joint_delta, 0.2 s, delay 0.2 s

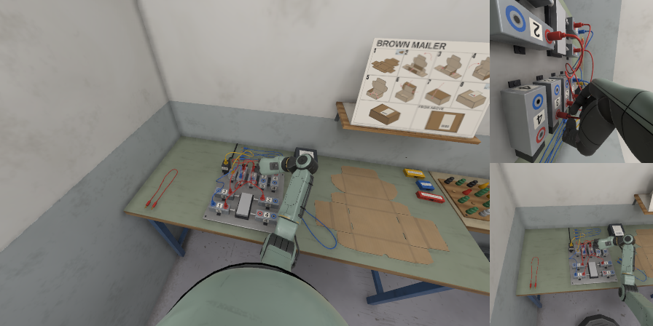R joints 19 30 84 56 -93 -127, 737 -22 86, 73 19 -66, -26 97 -1, 2, tips 22 41 128, 25 71 130, 8 52 87, -13 49 78. Torso joints 633. Base. Head 7 46. Camera 111 9 755, 69 8 -72, 11 -99 0

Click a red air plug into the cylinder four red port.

R502501522504486516513t501492501i498509500m499500502r500500502 B500500500
